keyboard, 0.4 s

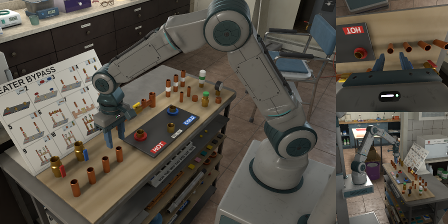R -158 593 680, 0 100 0, -60 0 -80, 42. Base. Camera 696, 1 58 82, 100 -2 0

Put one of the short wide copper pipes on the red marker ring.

> a26 f13 s38
